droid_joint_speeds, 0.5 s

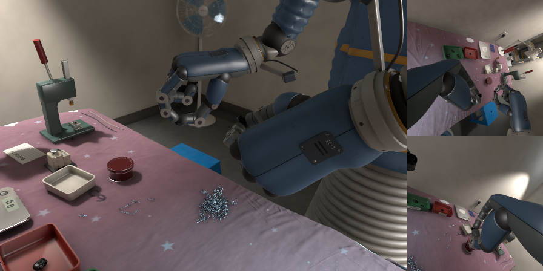R joints 132 -25 -7 131 41 48 13, 632 -375 217, 31 -31 -90, 77 -47 43, 0, tips 30 58 176, 33 88 178, 11 72 104, -19 68 93. L joints 88 22 82 72 137 47 -133, 691 -133 303, -60 -74 -32, -73 33 60, 0, tips 28 -59 197, 30 -89 200, 11 -72 101, -19 -69 90. Torso joints 254. Camera 1108 131 530, -67 -59 -45, -67 74 3

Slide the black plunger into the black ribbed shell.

[0.04, 0.12, 0.44, 0.10, 0.28, 0.99, -0.48, 1.00, 0.000, 0.000, 0.000, 0.000, 0.000, 0.000, 0.000, 0.000, 0.000, 0.000, 0.000, 0.000, 0.00, 0.00, 0.00, 0.00, 0.00, 0.00, 0.00, 1.00, 0.000, 0.000, 0.000, 0.000, 0.000, 0.000, 0.000, 0.000, 0.000, 0.000, 0.000, 0.000, 0.000]
